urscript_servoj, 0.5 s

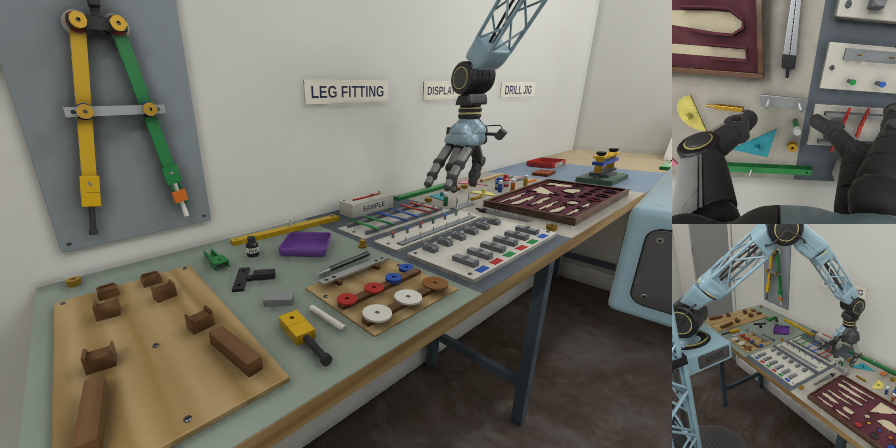R joints 48 42 18 99 -18 41 -107, 623 -395 74, 0 0 -100, 6 100 0, 72, tips 0 -49 176, 30 125 157, 0 46 178, -30 125 157. Torso joints 489. Camera 140 532 297, 71 -63 -33, -67 -74 -4
servoj([0.8422, 0.7384, 0.3150, 1.7344, -0.3172, 0.7192, -1.8740])
rq_move(135)
set_thumb([0.000, -0.049, 0.176])
set_index([0.030, 0.125, 0.157])
set_middle([0.000, 0.046, 0.178])
set_ring([-0.030, 0.125, 0.157])
set_torso([0.489])

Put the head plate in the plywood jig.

servoj([0.8360, 0.7501, 0.3057, 1.7372, -0.3196, 0.7017, -1.8590])
set_index([0.030, 0.125, 0.156])
set_ring([-0.030, 0.125, 0.156])
